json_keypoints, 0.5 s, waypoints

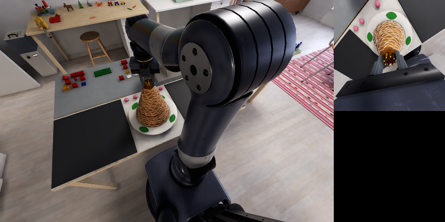R 423 33 277, 0 0 -100, -38 -93 0, 35. Base. Camera 4 126 694, 50 -22 -84, -40 -92 0
{"arm": {"points": [422.9, 33.6, 396.5, 433.2, 58.7, 276.4, 412.2, 7.8, 276.6]}, "base": [0.0, 0.0, 0.000]}

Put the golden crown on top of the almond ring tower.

{"arm": {"points": [423.2, 33.0, 396.2, 435.3, 64.1, 276.3, 410.4, 2.9, 276.1]}, "base": [0.1, 0.1, -0.001]}
